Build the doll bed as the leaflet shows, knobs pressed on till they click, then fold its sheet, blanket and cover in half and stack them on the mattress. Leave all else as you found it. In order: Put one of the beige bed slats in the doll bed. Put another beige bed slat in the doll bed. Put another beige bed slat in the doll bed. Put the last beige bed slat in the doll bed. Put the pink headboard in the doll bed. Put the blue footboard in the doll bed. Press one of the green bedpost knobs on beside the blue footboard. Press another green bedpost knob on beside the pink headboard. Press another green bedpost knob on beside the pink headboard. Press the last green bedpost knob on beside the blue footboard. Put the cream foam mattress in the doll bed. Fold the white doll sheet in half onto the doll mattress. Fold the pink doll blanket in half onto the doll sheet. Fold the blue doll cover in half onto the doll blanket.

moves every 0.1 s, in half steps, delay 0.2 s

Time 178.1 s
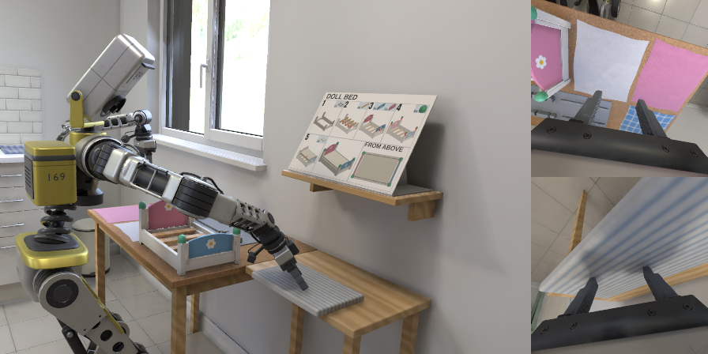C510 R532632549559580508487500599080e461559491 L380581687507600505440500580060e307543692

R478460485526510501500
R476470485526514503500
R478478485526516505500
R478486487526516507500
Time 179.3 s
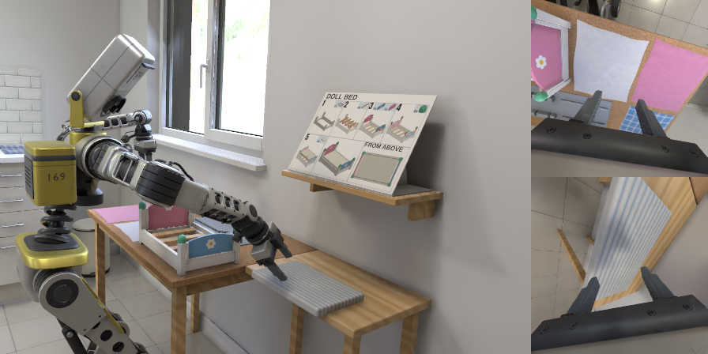C510 R519619541558575532521448583074e444548472 L380581687507600505440500580060e307543692

R482500494524516511500
R484500494524518513500
R484500496524518513500
R484502496522516513500
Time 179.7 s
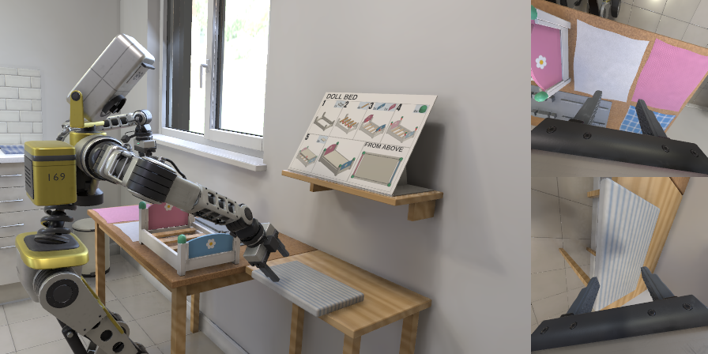C510 R515618539557573537534438571074e441546471 L380581687507600505440500580060e307543692

R484502496522516513500e484500490
R486502496522516513500e486502492
R488500496524516513500
R488502496524516515500
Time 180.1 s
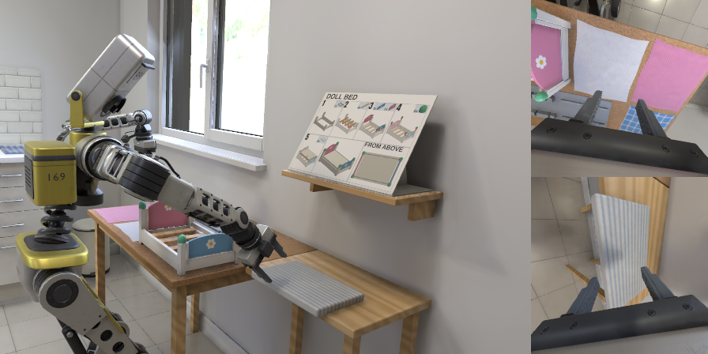C510 R512619538555572542548431554074e437545469 L381581687507600505440500580060e307543692

R486504496522518515497
R486504496520518514500
R488504498522516515500
R488506498522516515500
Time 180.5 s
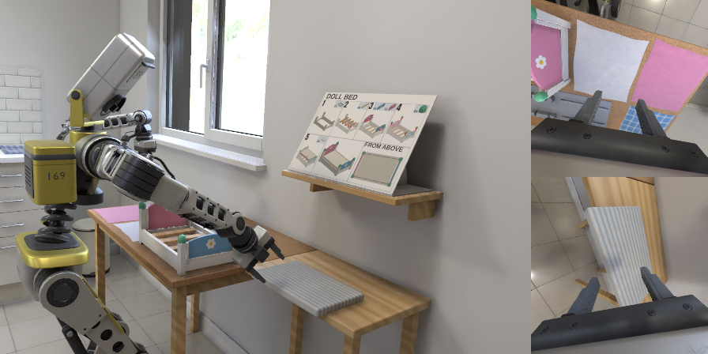C510 R509619537554570548562429535071e435545467 L380581687507600505440500580060e307543692

R490506496522516515500
R490504498522516515500
R490506498520518514500
R490506498520518516500
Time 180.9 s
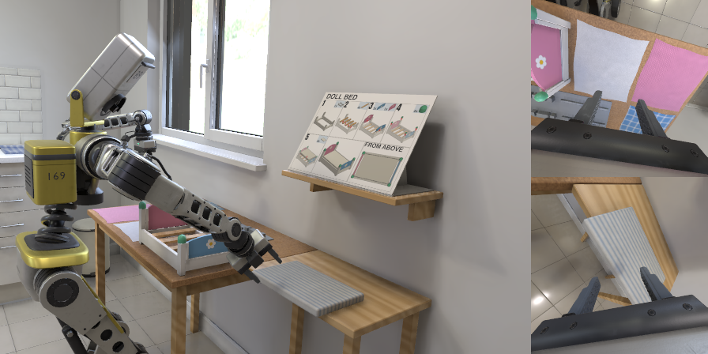C510 R506620537552567552572433515071e433544467 L380581687507600505440500580060e307543692

R490504498522516517500
R490506498520516514500e496500498
R492508496520516514500e488516492
R494506498522516517500e478530487
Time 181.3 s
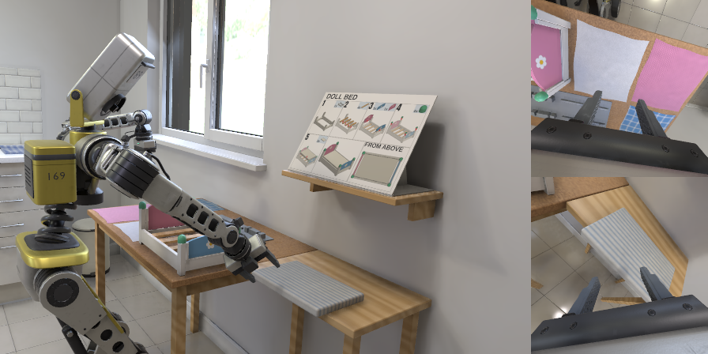C510 R504621536552565556581441495071e433543467 L380581687507600505440500580060e307543692

R494506496522516517497
R494506498522516517500
R492508498522516517500
R494506498522516517500
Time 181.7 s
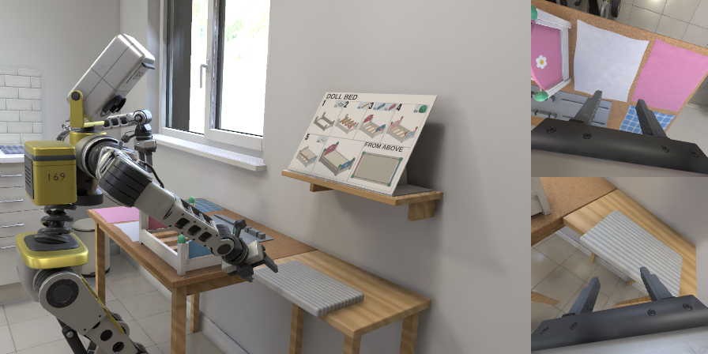C510 R503622535551562559585453476068e429548465 L381581687507600505440500580060e307543692

R496508498520516516500
R496508498520516516500
R496508498522516517500
R496506496522516515500
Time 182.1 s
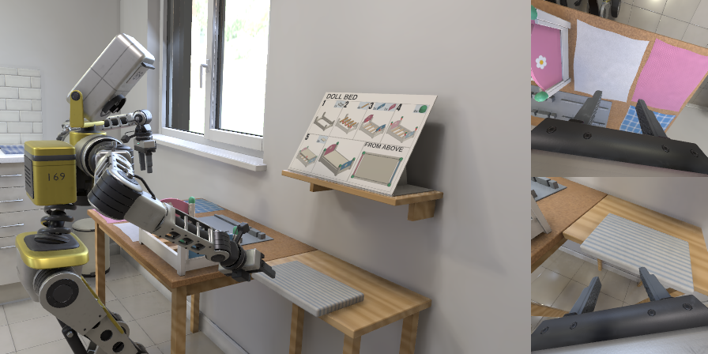C510 R502624535551559562586469459068e425554463 L380581687507600505440500580060e307543692

R498506496520518514500
R498508496520518516500
R498508496522516517500
R500508498522516515500
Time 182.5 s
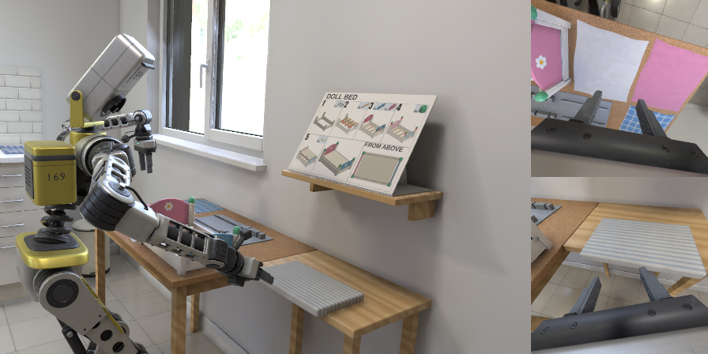C510 R501626534553555565582486445068e421559463 L380581687507600505440500580060e307543692

R500508498522516515500
R500506498522516517500
R500506496522514515500
R502506498518512512500
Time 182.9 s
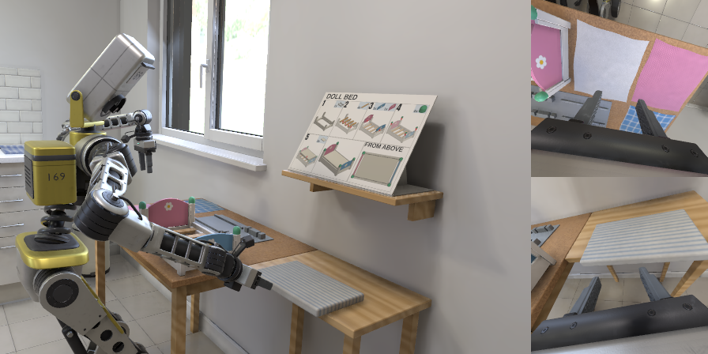C510 R501627534555551567575506434068e418565463 L380581687507600505440500580060e307543692

R502504498516510510500e498508502
R502502498514510510497e512484498
R498504500512508508500e524472499
R500504500510506506500e526468499
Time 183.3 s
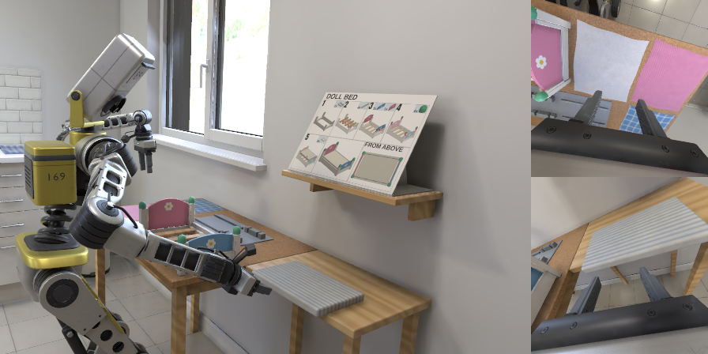C510 R501628533556546568567523430068e416569463 L380581687507600505440500580060e307543692

R502504500510506506500e526472501
R504502500510506506500e526476503
R504504498508508506500e522478503
R504504498514510508500e534470507
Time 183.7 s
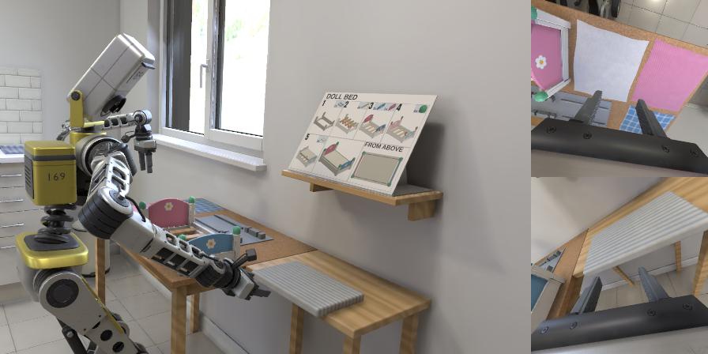C510 R501629533557544569562532428065e421563463 L380581687507600505440500580060e307543692

R504504500520512510500e542470511
R506506500524514513500e546474515
R508506498524516515500e540480515
R508506498524516513500e540486517
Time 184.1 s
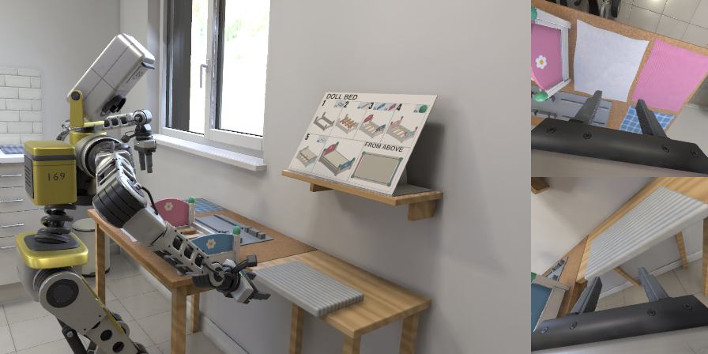C510 R502630533559540570555543428065e428557465 L381581687507600505440500580060e307543692

R508504500526514513500e542492521
R508506502526514513500e540494521
R506506502526512513500e537496523
R506506500526512513500
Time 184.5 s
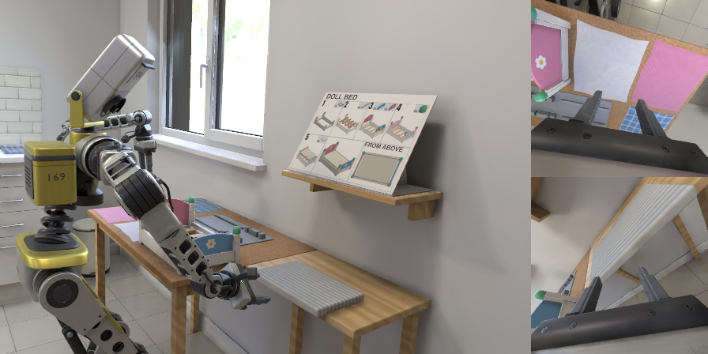C510 R503631533563534570542561433065e437553469 L380581687507600505440500580060e307543692

R508504500526512511497
R508504502526512511500
R508504502526512513500
R508504500526512511500
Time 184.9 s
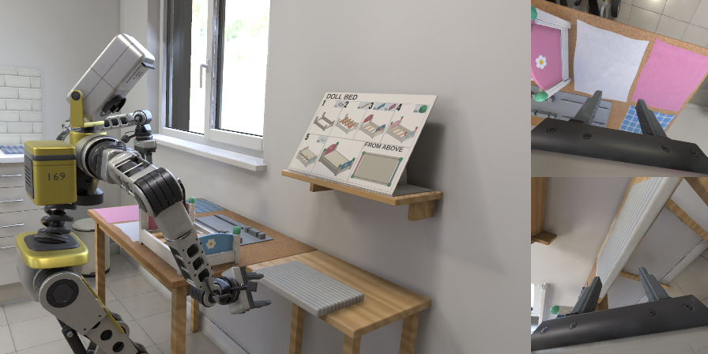C510 R505633533567526570530577443062e445553474 L380581687507600505440500580060e307543692

R506504500528512511500e519516522
R506506502528510511500
R506506500528510511500
R506504500528510509500e510520514
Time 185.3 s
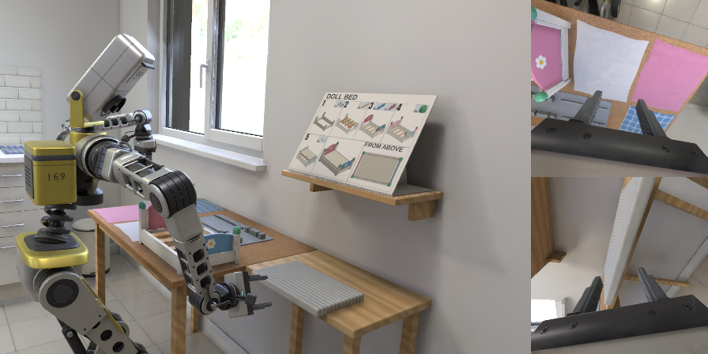C510 R506633534571518568518589458062e451556479 L380581687507600505440500580060e307543692

R506506500526510509500
R504506498528510511500
R504504500528510509500e506526512
R502506496528510509500
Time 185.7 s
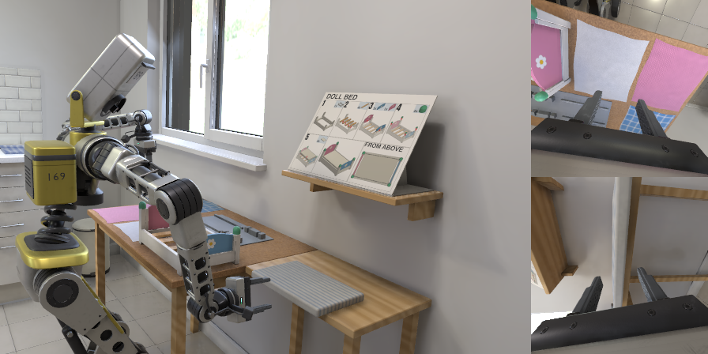C510 R508635533575510565508597476062e454560482 L380581687507600505440500580060e307543692

R502506496528508509500
R502504498518506504500
R502502500506502502500
R500500500
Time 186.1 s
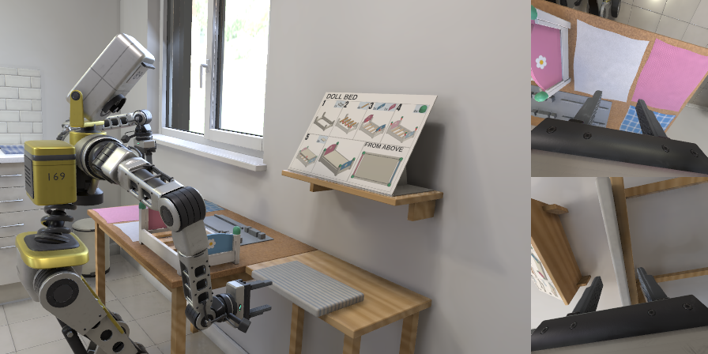C510 R508636533579501561501600497062e455565485 L380581687507600505440500580060e307543692

R500500500500500500500
hold
hold
hold
hold
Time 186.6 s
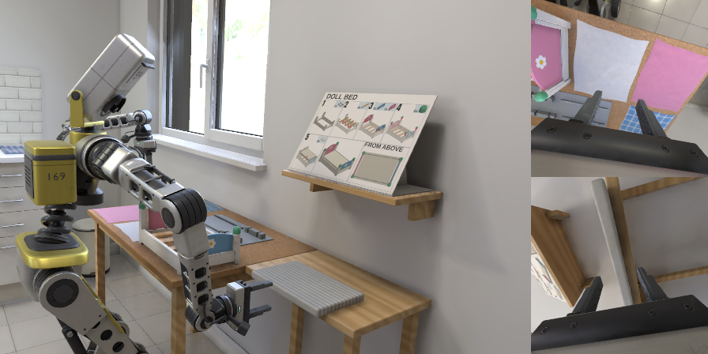C510 R508636533580500560500600500062e455566486 L380581687507600505440500580060e307543692

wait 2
R506500504
R514500508500500500496
R524500517
R533500523500500500495
R539500527
R539500527
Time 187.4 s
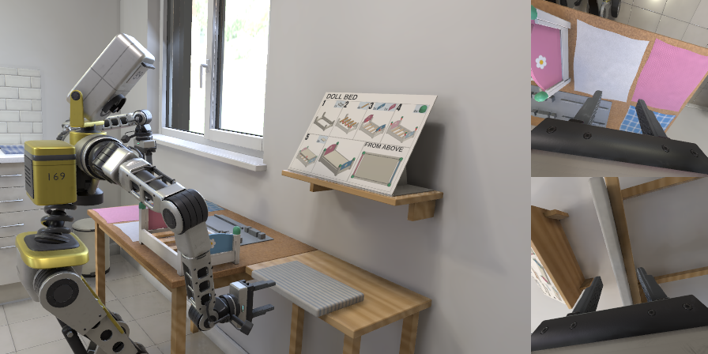C510 R511636535580500560500600500062e456567487 L380581687507600505440500580060e307543692

R535500523
R530500519
R522500515
R514500508
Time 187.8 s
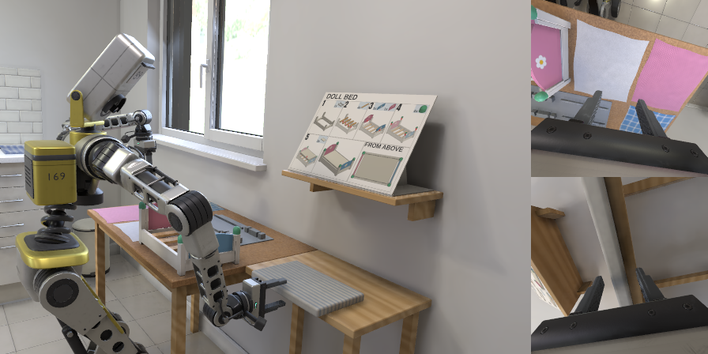C510 R519636540580500560500600500057e458568490 L380581687507600505440500580060e307543692

R506500504
hold
hold
R500500500500500500460
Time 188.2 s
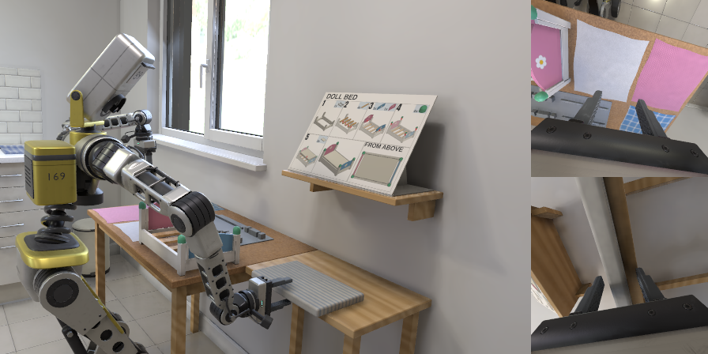C510 R523636542580500560500600500057e459569492 L380581687507600505440500580060e307543692

R500500500500500500460
R500500500500500500460
R500502500500500500476
R500500500
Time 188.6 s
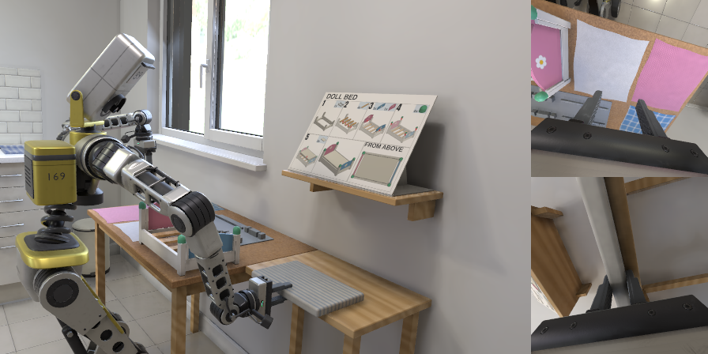C510 R523636542580500560500600500022e459569492 L380581687507600505440500580060e307543692

hold
hold
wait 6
R500494500
R500488500
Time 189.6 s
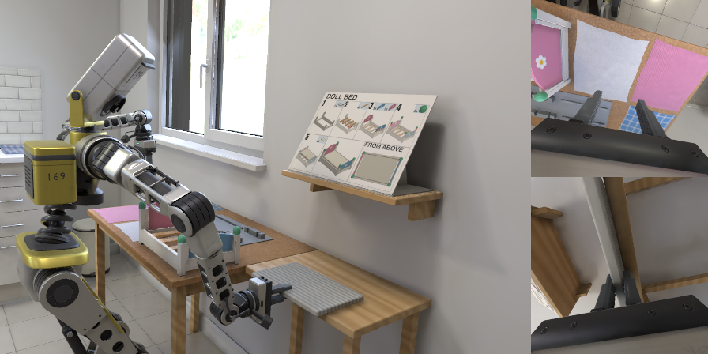C510 R523636542580500560500600500016e459569492 L381581687507600505440500580060e307543692

R500480500
R500472500
R500462500
R500452500
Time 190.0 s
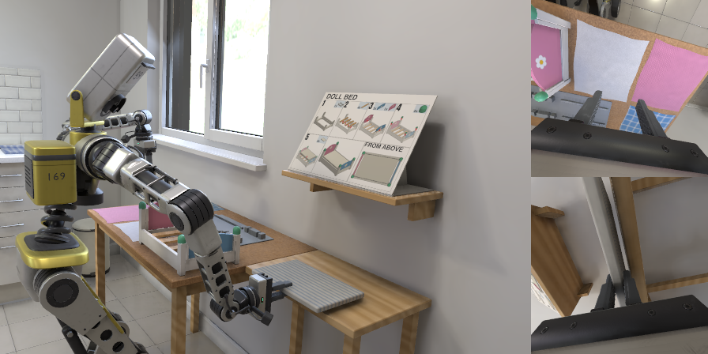C510 R523633542580500560500600500016e459567490 L381581687507600505440500580060e307543692

R500444500
R500440500
R500440500
R500440500
